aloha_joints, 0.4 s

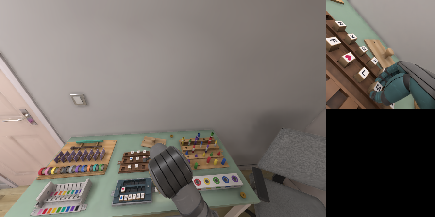R joints -53 32 -33 118 -57 2 88, 488 155 38, 0 0 -100, 100 -1 0, 18, tips 13 23 104, 18 55 105, 4 54 106. Torso joints 509. Base. Camera 29 151 723, 84 -8 -53, -9 -100 0
[-0.934, 0.565, -0.567, 2.066, -0.998, 0.028, 1.530, 0.23, 0.013, 0.023, 0.104, 0.018, 0.055, 0.105, 0.004, 0.054, 0.106, 0.509, 0.000, 0.000, 0.000]

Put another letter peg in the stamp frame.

[-0.871, 0.503, -0.496, 2.072, -1.002, 0.079, 1.492, 0.03, 0.015, 0.042, 0.098, 0.018, 0.044, 0.101, 0.004, 0.047, 0.103, 0.509, 0.000, 0.000, 0.000]
